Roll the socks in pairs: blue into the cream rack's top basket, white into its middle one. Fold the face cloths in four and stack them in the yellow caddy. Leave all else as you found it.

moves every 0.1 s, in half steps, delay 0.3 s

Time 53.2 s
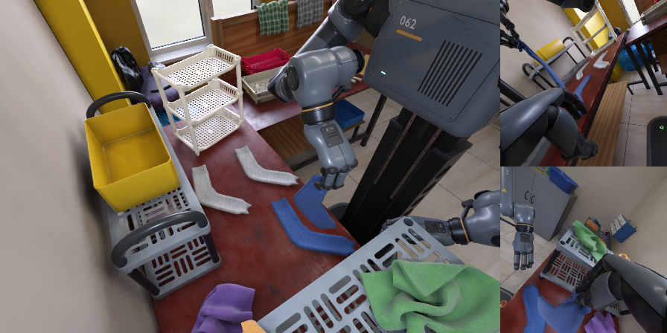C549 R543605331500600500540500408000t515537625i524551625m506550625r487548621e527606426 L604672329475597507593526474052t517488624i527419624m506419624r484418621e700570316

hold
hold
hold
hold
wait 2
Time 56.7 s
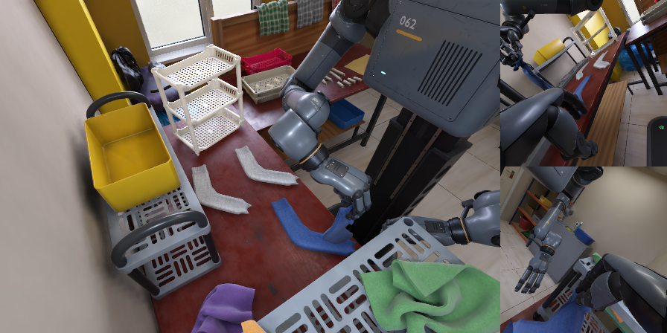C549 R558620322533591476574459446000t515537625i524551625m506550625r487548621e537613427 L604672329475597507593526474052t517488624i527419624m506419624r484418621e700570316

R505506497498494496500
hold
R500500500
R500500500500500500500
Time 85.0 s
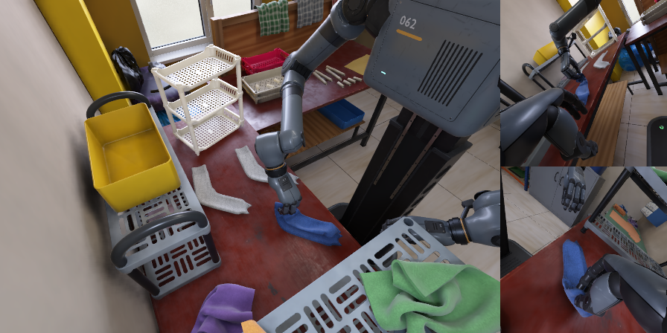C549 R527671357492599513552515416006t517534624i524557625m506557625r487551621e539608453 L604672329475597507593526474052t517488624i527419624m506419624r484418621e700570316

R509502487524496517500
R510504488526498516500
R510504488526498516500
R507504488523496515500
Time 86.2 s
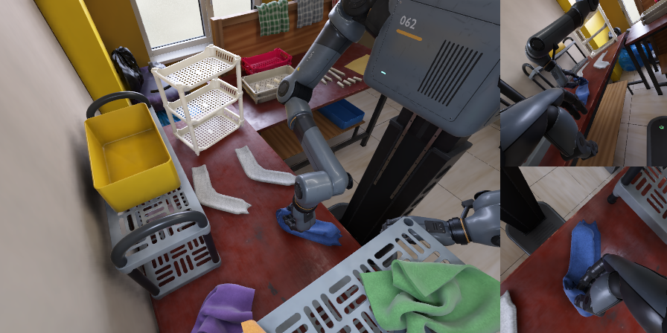C549 R531674351459570559540572443006t517534624i524557625m506556625r487551621e535611422 L604672329475597507593526474052t517488624i527419624m506419624r484418621e700570316

R502502499
hold
hold
R503502496
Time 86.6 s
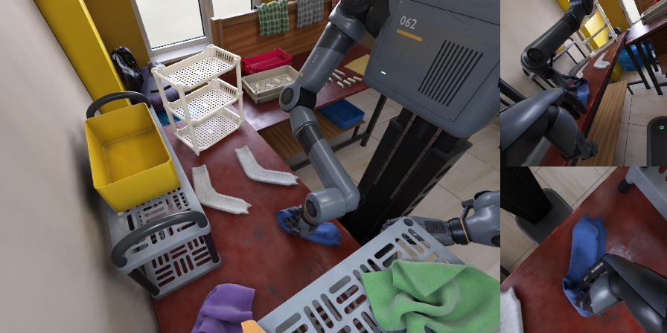C549 R532676350452558566533582453006t517534624i524557625m506556625r487551621e536611413 L605672329475597507593526474052t517488624i527419624m506419624r484418621e700570316

R507504492
R509504491
R508504494
hold
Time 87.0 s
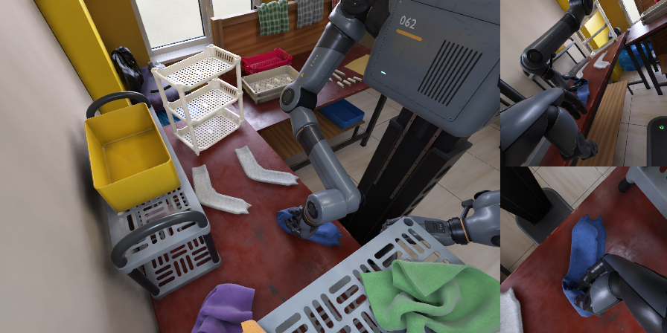C549 R533676349452557566533582453006t517534624i524557625m506556625r487551621e536611413 L604672329475597507593526474052t517488624i527419624m506419624r484418621e700570316

R502502499
hold
hold
R504500498
R504498496t500495500i501506501m500506501r499508501
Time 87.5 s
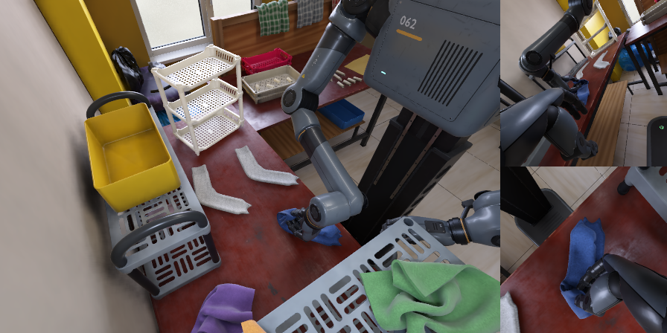C549 R534677348452558566533582453006t517534624i524557625m506556625r487551621e537611411 L604672329475597507593526474052t517488624i527419624m506419624r484418621e700570316

R508498494t500484501i502518501m500518501r498518501
R509498491t500477500i502523500m500523500r497529500
R513496487498500496500i502520499m500517499r498522499
R517492485493500495500t500488499m500514499
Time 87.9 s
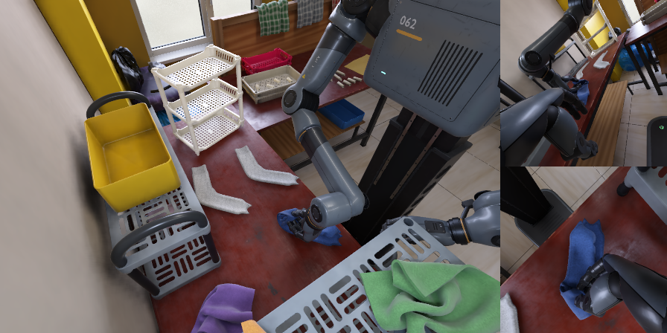C549 R535677347452558566533582453017t517529624i525563625m506562625r486558622e538611411 L604672329475597507593526474052t517488624i527419624m506419624r484418621e700570316

R518486487487500491500m500512500r499507499
R513480489480500486500t500498500i500503500m500510500
R506474495475500481500i500501500
R501472502471500478500m500499500
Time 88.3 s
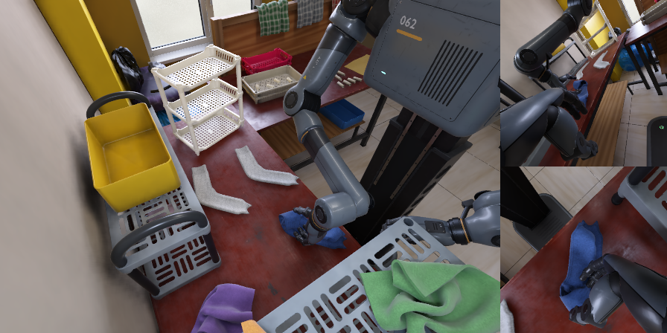C549 R538675344454561564536579450053t517511624i527582624m506580624r484580621e539611410 L605672329475597507593526474052t517488624i527419624m506419624r484418621e700570316

R495472507471496478500m500497500
R491474513471494478500
R489478514471492478500m500498500
R487480515471492478500
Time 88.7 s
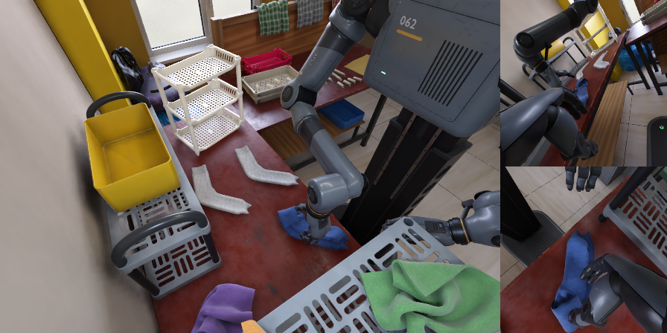C549 R540670343465580548548559435058t517510624i527584624m506586624r484584621e537612422 L604672329475597507593526474052t517488624i527419624m506419624r484418621e700570315

R489484514474492479500
R489486514473492478500
R487490515475492477500
R487492515475492477500
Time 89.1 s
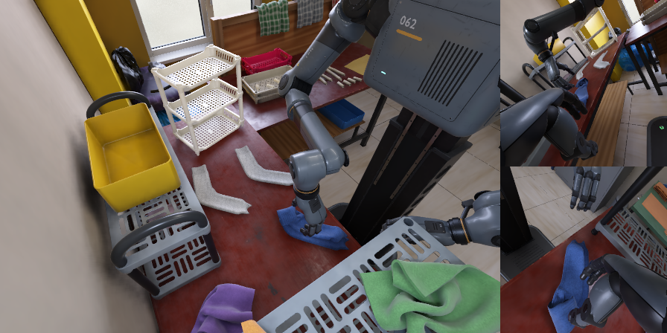C549 R538666346477593527560536429057t517510624i527584624m506584624r484584621e536611436 L604672329475597507593526474052t517488624i527419624m506419624r484418621e700570315

R489496514475492477500
R487500515474492475500
R487502515474494475500
R487502515476494474500
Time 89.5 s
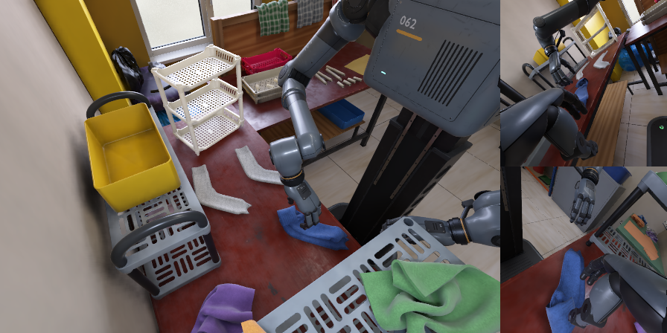C549 R536664348493599508569511428057t517510624i527584624m506584624r484584621e537609446 L604672329475597507593526474052t517488624i527419624m506419624r484418621e700570315

R487504515476492474500
R487506513476492474500
R489508514478492473500
R489510514478492473500
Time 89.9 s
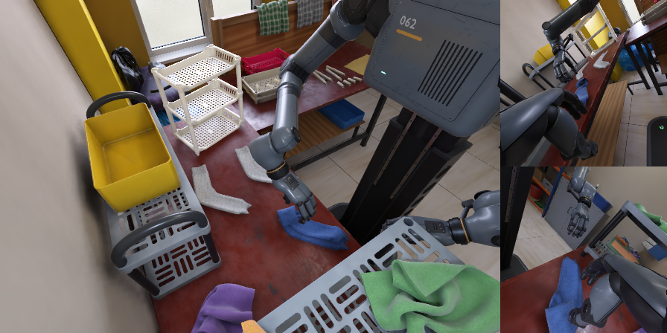C549 R534664350510599491572487432057t517510624i527584624m506584624r484584621e538608451 L605672329475597507593526474052t517488624i527419624m506419624r484418621e700570316

R488512512478492473500
R490514512479492475500
R495508507486494485500
hold
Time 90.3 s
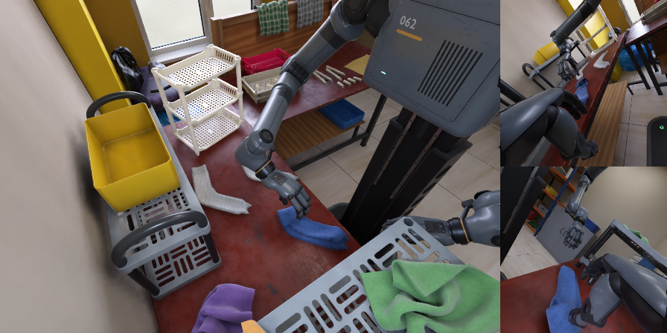C549 R532666353530592475571461441057t517510624i527584624m506584624r484584621e539608452 L604672329475597507593526474052t517488624i527419624m506419624r484418621e700570316

R500500500
R500500500502500499500
hold
hold
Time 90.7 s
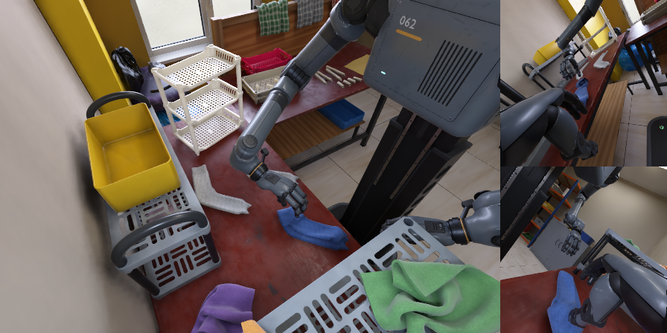C549 R531667354539587469568450447057t517510624i527584624m506584624r484584621e539609449 L604672329475597507593526474052t517488624i527419624m506419624r484418621e700570316

R498500501500508500500
R498500505499514498500
R496502511496522497500
R493504512496528497500
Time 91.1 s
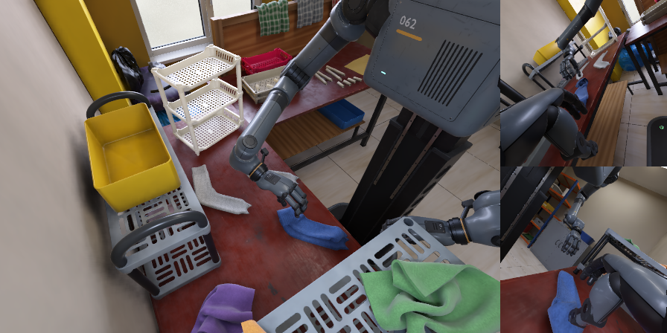C549 R531667354539587469568450446057t517510624i527584624m506584624r484584621e539609448 L604672329475597507593526474052t517488624i527419624m506419624r484418621e700570316

R495506512496530497500
R495506509496530497500
R495508509496530497500
R495512509495530498500
